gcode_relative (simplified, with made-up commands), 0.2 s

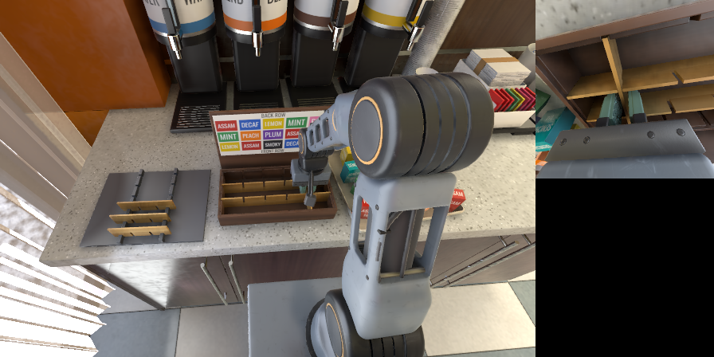R 427 19 38, 0 0 -100, 0 100 0, 14. Base. Head -4 53. Camera 14 161 645, 60 -4 -80, -7 -100 0

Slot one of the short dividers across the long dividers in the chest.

G91 G1 X-0.3 Y0.1 Z7.7
